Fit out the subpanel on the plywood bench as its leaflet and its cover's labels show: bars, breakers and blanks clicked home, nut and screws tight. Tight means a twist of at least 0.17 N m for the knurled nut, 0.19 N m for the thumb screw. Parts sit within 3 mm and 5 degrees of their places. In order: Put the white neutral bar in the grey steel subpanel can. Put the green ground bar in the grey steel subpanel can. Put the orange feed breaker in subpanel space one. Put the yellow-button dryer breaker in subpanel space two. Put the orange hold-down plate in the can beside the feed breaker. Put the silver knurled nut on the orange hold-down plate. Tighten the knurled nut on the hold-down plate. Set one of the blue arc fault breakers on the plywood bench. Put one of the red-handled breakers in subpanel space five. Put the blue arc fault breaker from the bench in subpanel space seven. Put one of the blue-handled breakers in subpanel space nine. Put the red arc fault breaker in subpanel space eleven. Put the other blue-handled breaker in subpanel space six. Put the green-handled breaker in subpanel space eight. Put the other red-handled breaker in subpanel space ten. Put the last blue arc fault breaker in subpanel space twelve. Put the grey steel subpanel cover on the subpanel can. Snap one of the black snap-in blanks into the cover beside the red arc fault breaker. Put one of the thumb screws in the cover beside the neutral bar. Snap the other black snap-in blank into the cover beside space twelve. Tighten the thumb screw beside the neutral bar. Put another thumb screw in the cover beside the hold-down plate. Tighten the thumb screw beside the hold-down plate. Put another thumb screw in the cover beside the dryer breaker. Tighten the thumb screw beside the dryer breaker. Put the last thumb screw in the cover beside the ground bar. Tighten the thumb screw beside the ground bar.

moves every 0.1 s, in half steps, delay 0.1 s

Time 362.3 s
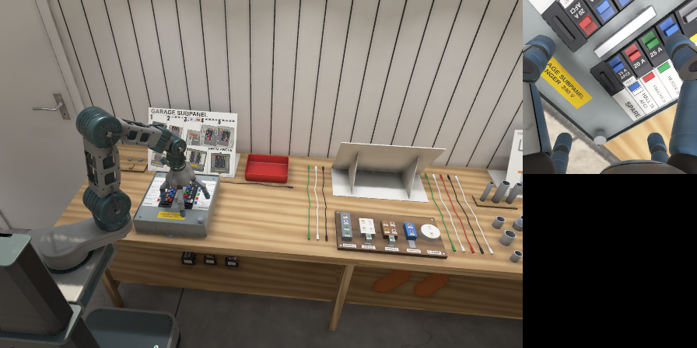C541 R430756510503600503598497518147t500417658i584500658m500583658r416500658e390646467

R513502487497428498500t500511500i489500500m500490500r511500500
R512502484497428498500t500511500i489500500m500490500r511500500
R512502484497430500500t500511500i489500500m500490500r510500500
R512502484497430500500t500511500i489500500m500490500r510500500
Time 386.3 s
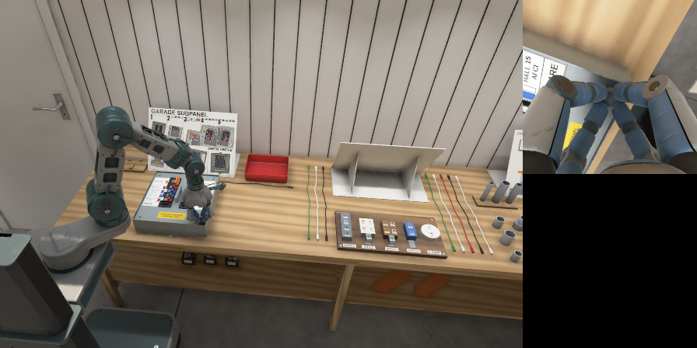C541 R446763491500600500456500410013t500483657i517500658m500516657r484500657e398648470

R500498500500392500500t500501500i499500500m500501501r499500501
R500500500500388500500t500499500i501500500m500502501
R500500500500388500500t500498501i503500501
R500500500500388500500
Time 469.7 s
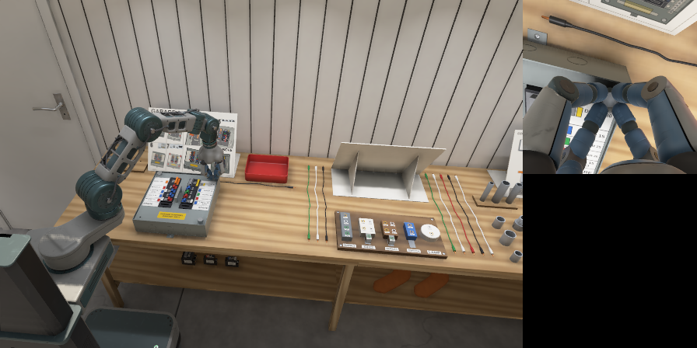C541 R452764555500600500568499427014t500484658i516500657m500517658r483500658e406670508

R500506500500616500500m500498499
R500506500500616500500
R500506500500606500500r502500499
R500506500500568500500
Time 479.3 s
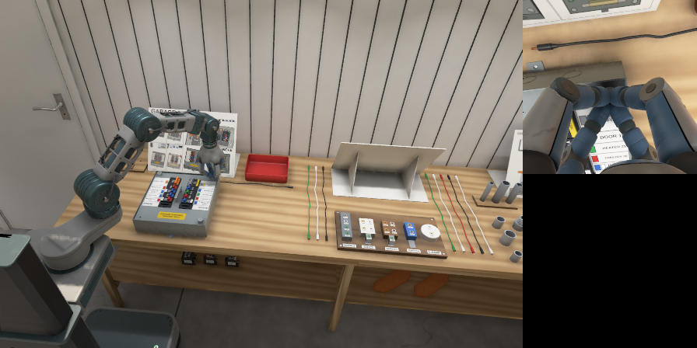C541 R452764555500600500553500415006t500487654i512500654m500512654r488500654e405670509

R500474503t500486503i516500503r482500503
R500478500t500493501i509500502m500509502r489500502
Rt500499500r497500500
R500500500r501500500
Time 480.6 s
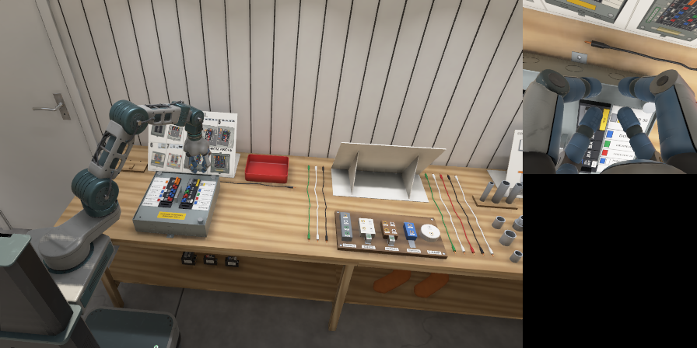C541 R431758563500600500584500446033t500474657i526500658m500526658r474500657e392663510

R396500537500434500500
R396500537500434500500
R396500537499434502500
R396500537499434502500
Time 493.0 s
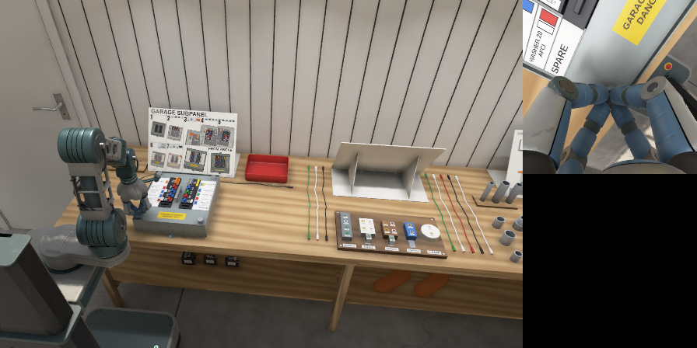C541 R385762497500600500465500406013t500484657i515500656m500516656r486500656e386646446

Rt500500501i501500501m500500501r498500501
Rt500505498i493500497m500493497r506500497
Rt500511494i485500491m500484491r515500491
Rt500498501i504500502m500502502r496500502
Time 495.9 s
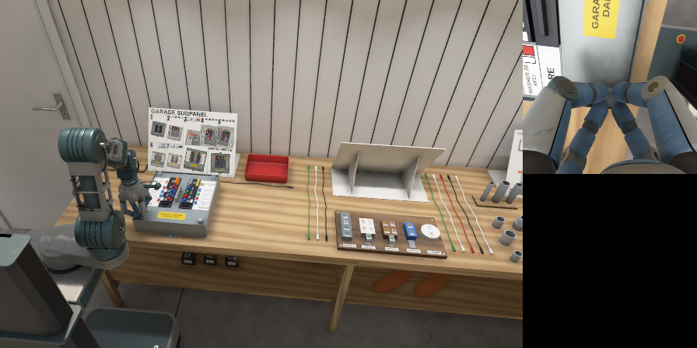C541 R385763497499600500430499428015t500483657i517500658m500517658r483500658e386647447

R500490500500476500500t500501500i499500500m500499500r501500500
R500492500501432498500t500502500m500498500
R500502500500426500500
R500512500500460500500
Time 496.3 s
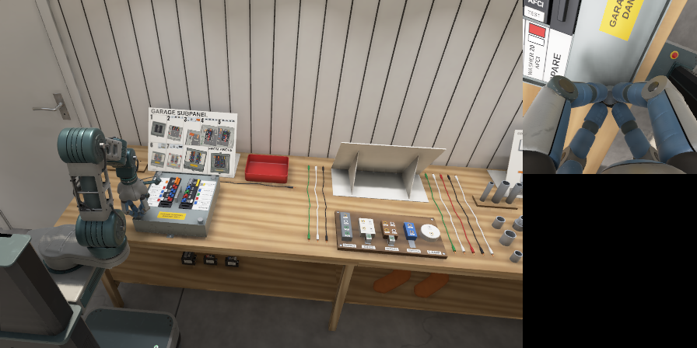C541 R385762497500600500460500408014t500483657i516500658m500516658r483500658e386647446

R500514500500514500500
R500508500500568500500
R500508500500576500500m500501500
R500508500500544500500
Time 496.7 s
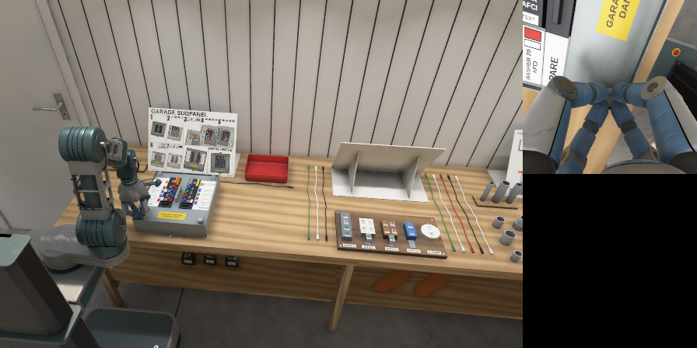C541 R385763497499600500435500424013t500483657i516500658m500516657r484500657e386647447

hold
Rt500501500m500501501
hold
R500502500t500498500i503500500m500504501r497500500
R500494500t500497500r496500500
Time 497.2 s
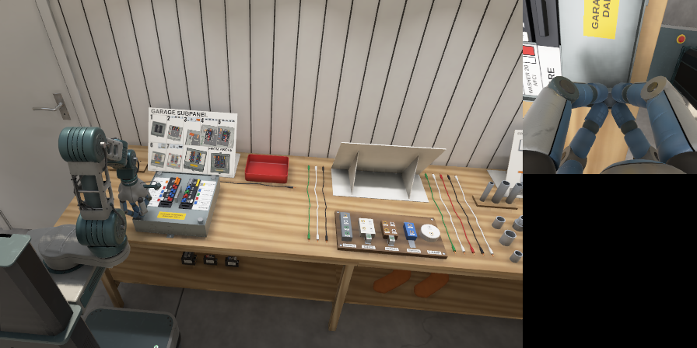C541 R386763497499600500431500428014t500483658i517500658m500516657r484500657e386647447

R500492500498476499500t500499500i501500500m500501501r499500500
R500494500500432500500t500501500i498500500r501500500
R500502500500426500500t500502500m500498500r502500500
R500512500500460500500m500498500r502500500
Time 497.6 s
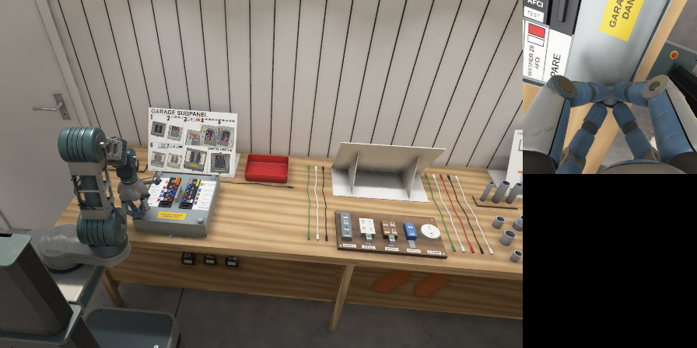C541 R386762497499600500460500408016t500483657i517500658m500518658r483500657e386646447

R499514502500514500500
R500508500500568500500
R500506500500576500500
R500506500500544500500m500499499
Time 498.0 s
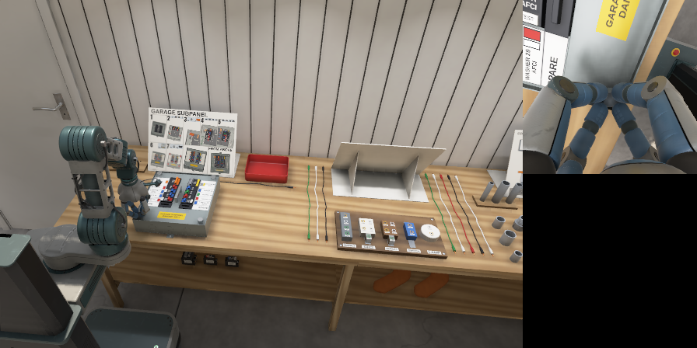C541 R385763497499600500435499424014t500483657i516500658m500517658r484500657e386646448

Re497506498
Rt500501500m500498499
hold
hold
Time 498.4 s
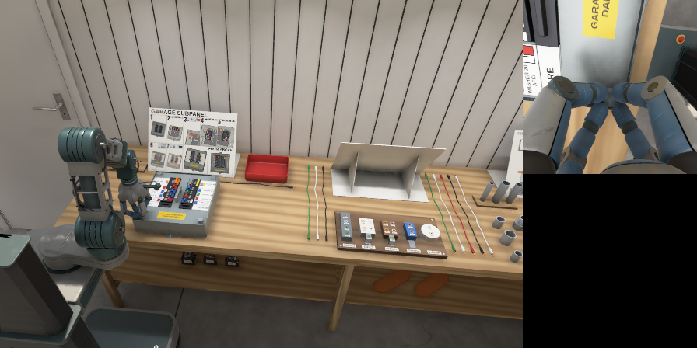C541 R385764497499600500431500428014t500484658i517500658m500517657r484500657e386647447

R500498500t500498500i502500500m500501500r498500501
R500490500500494500500t500500499i500500499m500498500r500500501
R500492500500456500500t500501500i499500500
R500496500500420500500t500501500m500499500r501500500
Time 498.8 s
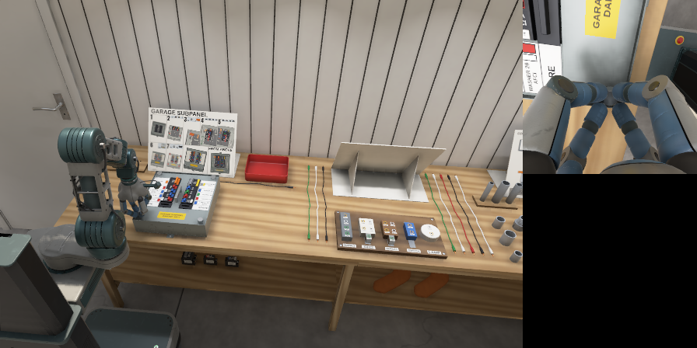C541 R385762497499600500441500419014t500483657i517500657m500516657r483500658e386647446

R500508500500438500500r501500499
R499514502500484500500
R500510500500544500500
R500506500500582500500
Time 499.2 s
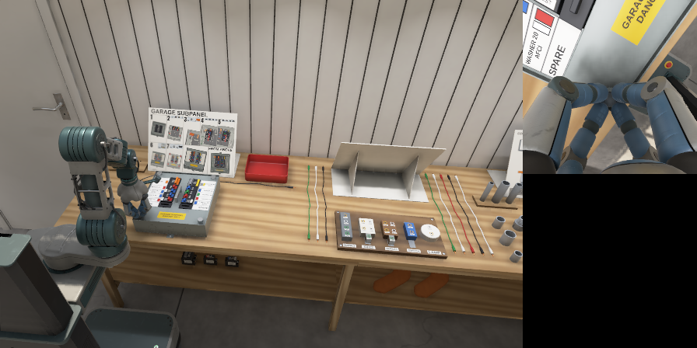C541 R385763497499600500453500412013t500484657i516500658m500516657r484500657e386647447

R500506500500564500500
hold
hold
hold
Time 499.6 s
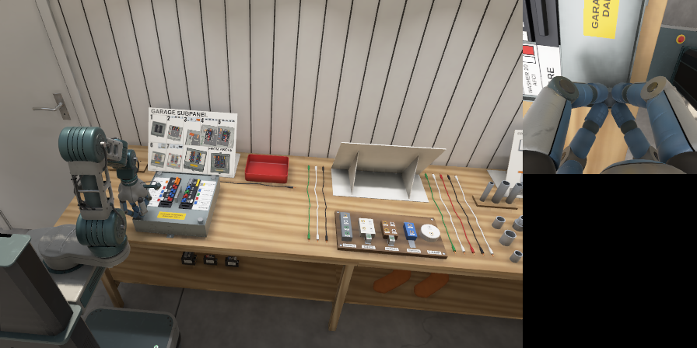C541 R385763497499600500431500428013t500484657i516500658m500516657r484500657e386647447

R500498500t500497501i503500500m500504501r496500501
R500492500500494500500t500499501i501500500m500502501r499500501
R500492500500456500500t500501500
R500496500500422500500i499500500m500499500r501500500
R500508500500440500500
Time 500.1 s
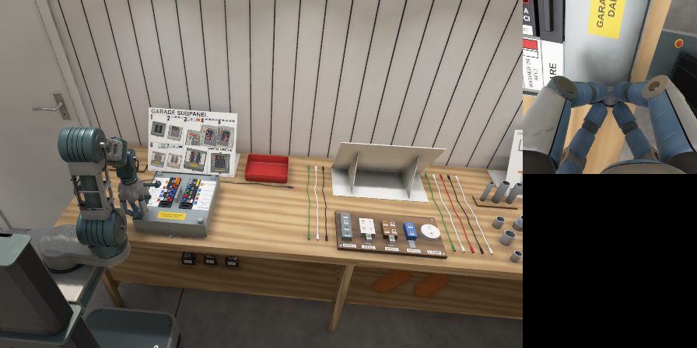C541 R385762497499600500448500415016t500483658i518500658m500518658r483500658e386646446

R499514502500484500500i499500500
R500510500500542500500m500499500r501500500
R500506500501580498500r501500500
R500506500500564500500i499500500e497506498
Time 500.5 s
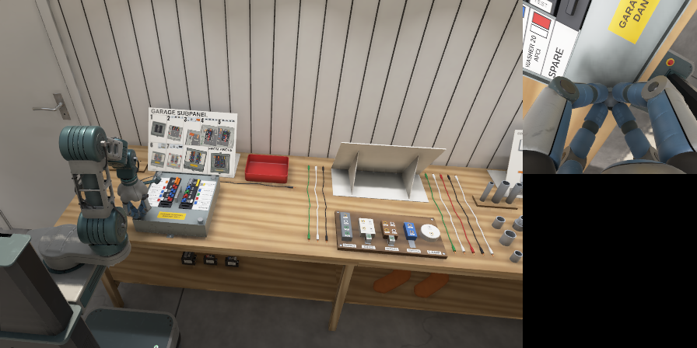C541 R385763497499600500446500416014t500484657i517500658m500517658r483500658e386646447

Rt500499500m500499500
R500506500500506500500
Rm500498499r501500499
R500504500t500497500i501500499m500501499r498500499
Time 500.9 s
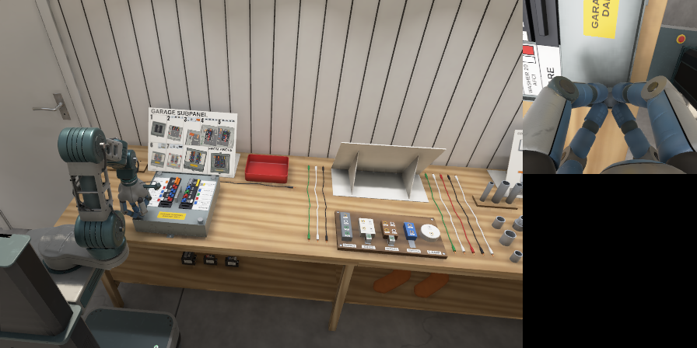C541 R385763497499600500430500428014t500483657i517500658m500517658r483500658e386647447

R500498500t500497500
R500490500500494500500t500500501i499500500m500499500r501500500
R500490500500456500500t500504498i493500497m500493497r506500497
R500496500500420500500t500507497i490500496m500491496r509500496
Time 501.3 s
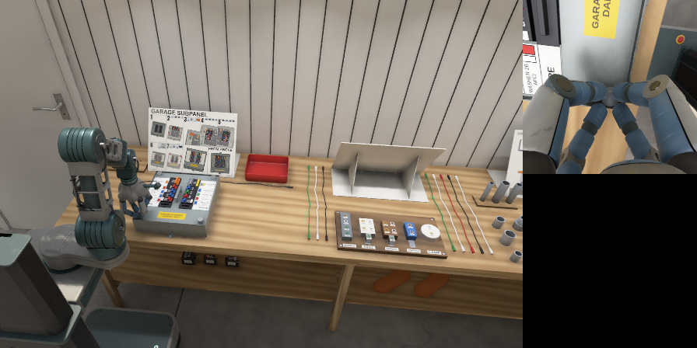C541 R385762497500600500435500424016t500482658i517500657m500517657r483500657e386647446

R502508501500438500500t500507497i490500496m500491496r509500496
R502514501500484500500t500501500i499500500m500499500r501500500
R500512500500542500500t500504498i493500496m500492496r507500497
R500510500500582500500t500497502i505500502m500505503r495500503
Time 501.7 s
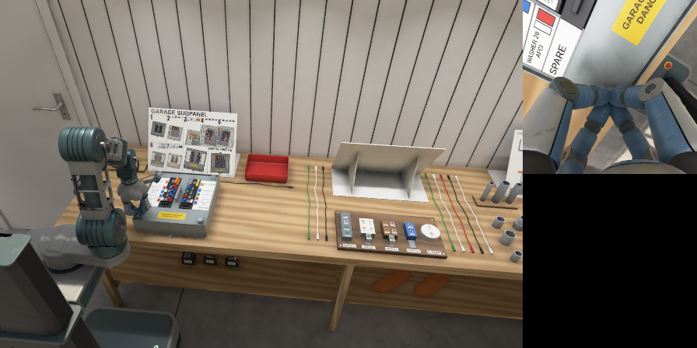C541 R385763497499600500460500409005t500487656i511500655m500511654r489500654e386646447

R500510500500564500500m500506504r494500504
R499510502500526500500m500508505r493500505
Rr492500505
Ri501500501m500509505r490500505
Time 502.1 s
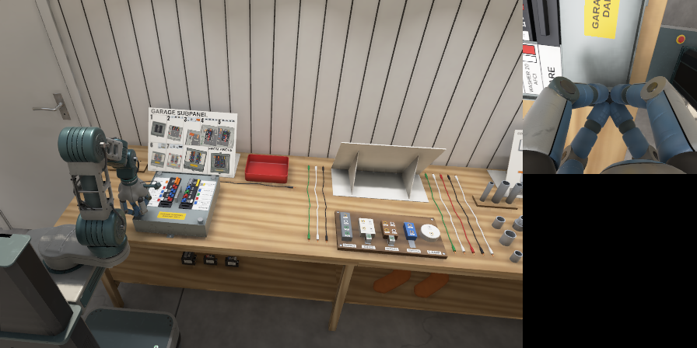C541 R386763497499600500431500428008t500484657i515500657m500511655r489500655e386646447

Rm500510505r489500505
Rt500497500i503500500m500514505r485500505
R500504500m500516506r484500506
R498496499498494499500t500501500i499500500m500514506r489500504
R498496499498456499500t500502500i499500500m500514507r503500499
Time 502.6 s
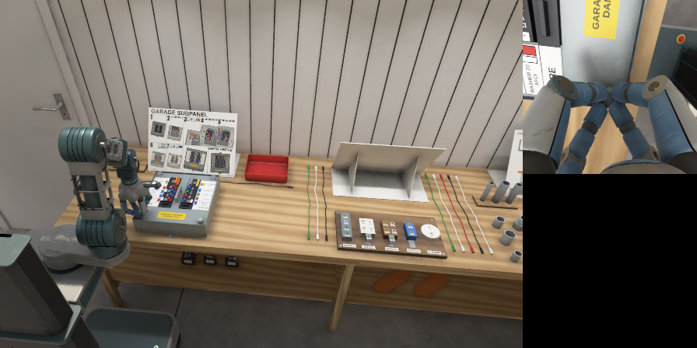C541 R386763497499600500431499428016t500482657i518500657m500517657r477500660e386646446

R500498500501422498500m500498500r508500498
R500508500500438500500m500493497r507500498
R500514500500482500500m500492496
R500510500500542500500m500495498
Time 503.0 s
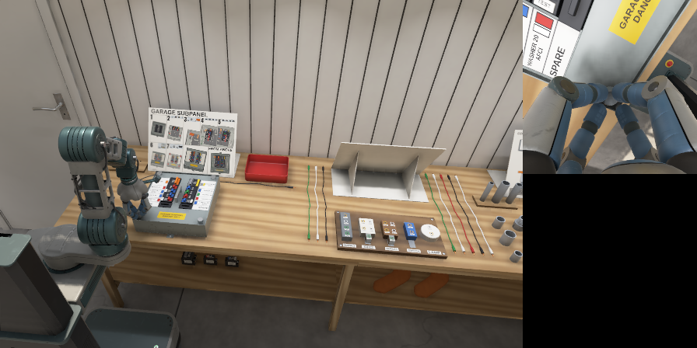C541 R385763497500600499465499407017t500484657i517500657m500520659r482500658e386646448

R500504500500582500500m500497499e498506496
R500504500500564500500m500497499r502500499
R500504500500528500500m500496499
Ri499500501
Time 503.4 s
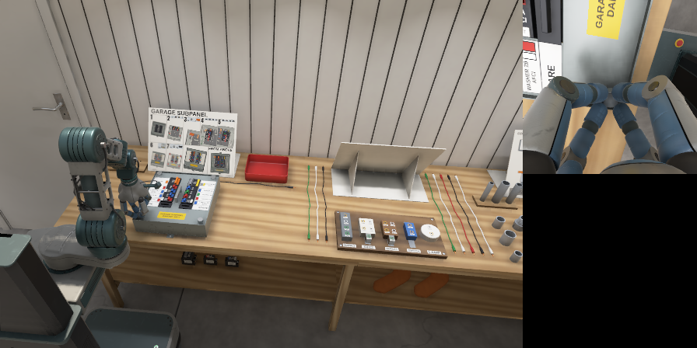C541 R385764497500600500431500428016t500484658i517500657m500518658r483500658e386647447

R500504500500502500500m500496499r502500499
R500502500t500497500i501500500m500498498r500500499
R500496500i502500500
R500490500500494500500t500499500i499500500m500496498r502500499
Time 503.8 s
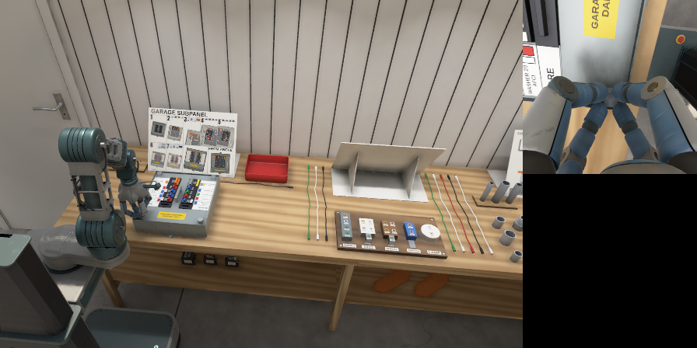C541 R385764497500600500430500428017t500482657i517500658m500518658r482500658e386647447

R500490500500454500500t500502500i498500500m500496499
R500496500500420500500m500499500r501500500
R502508501500438500500m500501501
R500514500500484500500
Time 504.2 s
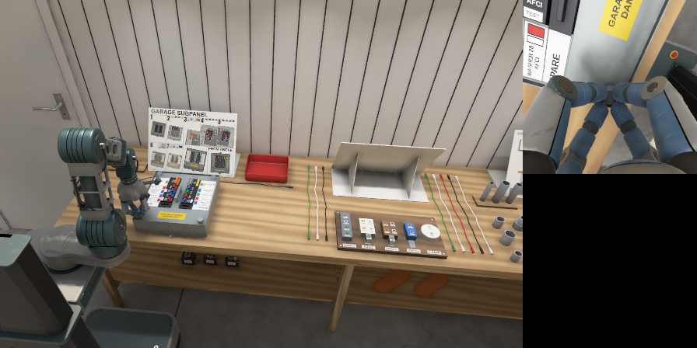C541 R385762497500600500461500408012t500483658i516500658m500515657r484500657e386647447

R500512500500544500500
R500506500500582500500
R500506500500564500500m500502501r500500501
hold
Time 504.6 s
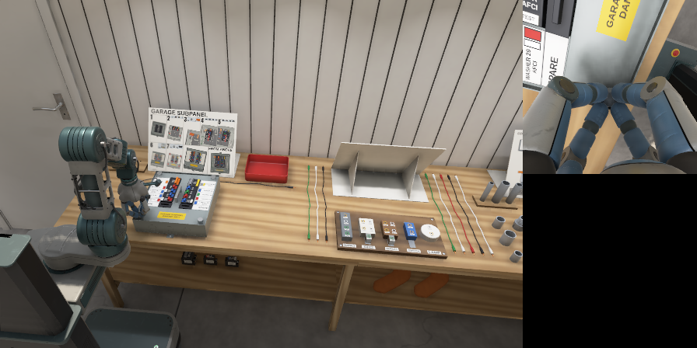C541 R385763497500600500434500425012t500483657i516500658m500515657r484500657e386647447

hold
R500506500500502500500m500503502
Rt500498500i503500500m500506502r496500501
R500498500t500497500i504500499
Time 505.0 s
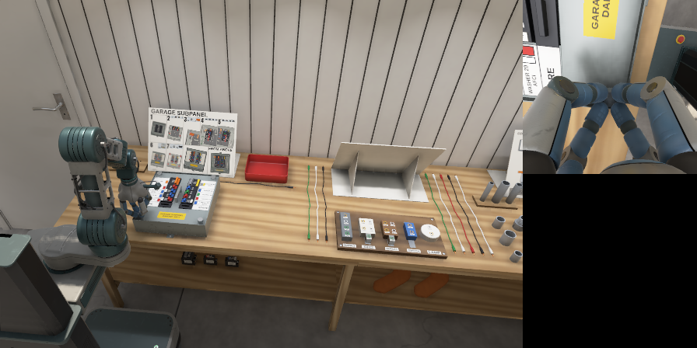C541 R386763497500600500430500428013t500483657i516500658m500515657r484500657e386647447

R500492500500494500500t500501500i501500499m500504502r498500500
R500492500500454500500t500502500i499500500m500501501
R499496502500420500500i498500500m500497499r502500499
R499508502500438500500r502500500
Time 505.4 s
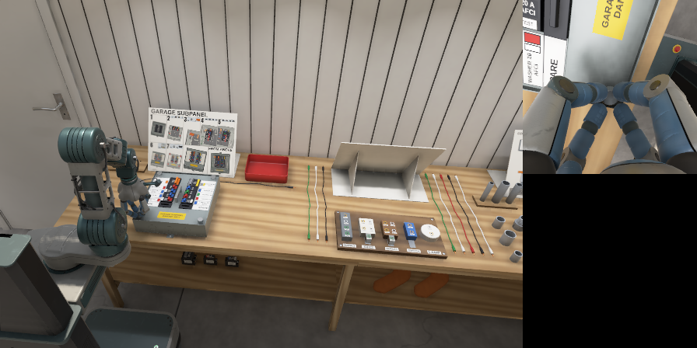C541 R385762497500600500455500410016t500484657i517500657m500519658r482500658e386646446

R500514500500484500500i499500500
R501510498500544500500
R500506500500582500500m500499500
R500506500500564500500
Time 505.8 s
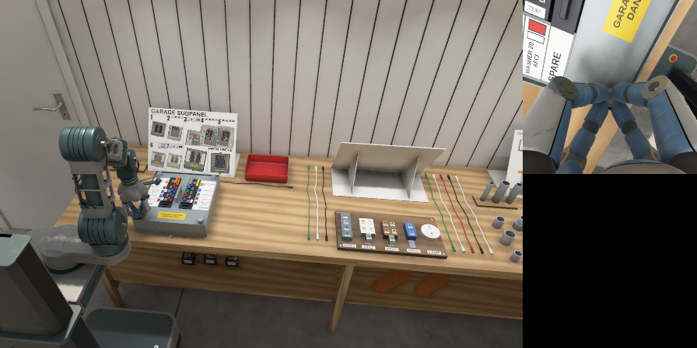C541 R385764497499600500439500421014t500484657i517500657m500517657r483500658e386646448

hold
Ri499500500
hold
R500504500t500497500i501500501m500501501r498500500
R500498500i502500501m500502501
R500490500500494500500t500499500i499500500m500499500r500500499
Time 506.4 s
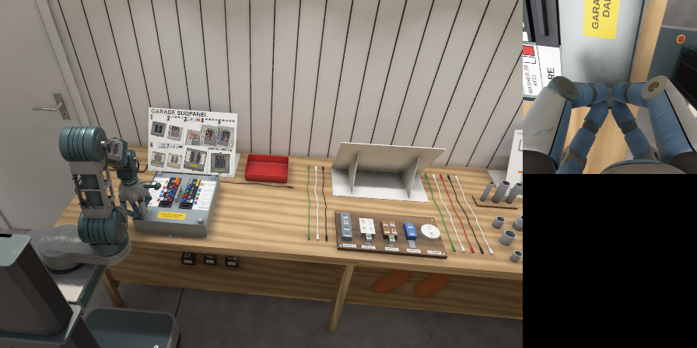C541 R385763497499600500431500428015t500482657i517500658m500517658r483500658e386646447

R500492500500456500500t500502500i499500500r501500500
R500498500500420500500
R500508500500438500500
R500514500500484500500r501500500
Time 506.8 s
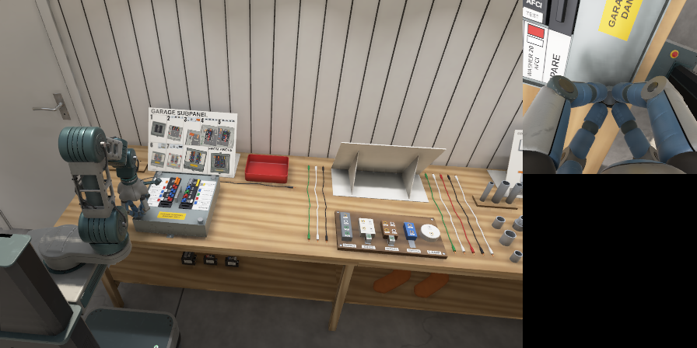C541 R386763497499600500461500408014t500483657i517500658m500516657r483500657e387646447

R500510500500544500500e498506503
R500506500500582500500e497506498
R500506500501564498500
hold
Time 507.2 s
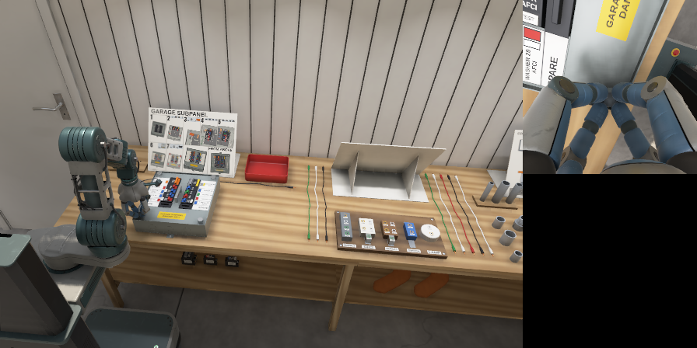C541 R385764497499600500434500425013t500483657i517500658m500516657r483500657e386647447

R499506502500506500500i499500499m500501501
hold
hold
R502496501t500498500i501500499m500504501r498500500
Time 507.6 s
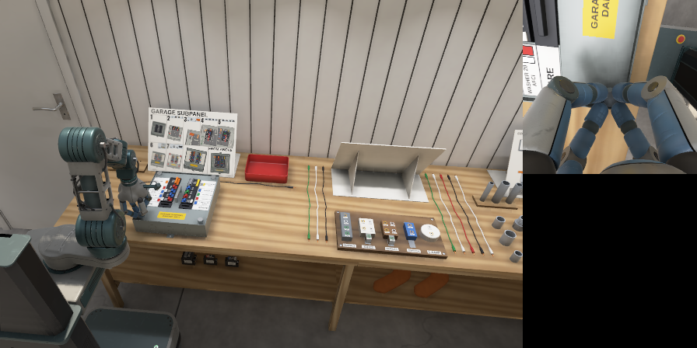C541 R385764497500600500430500428013t500483657i517500658m500516657r484500657e386647447

R502490501500494500500t500501500i499500499m500502501r500500501
R500492500500456500500t500501500i499500500
R500498500500420500500m500499500r501500500
R499508502500438500500
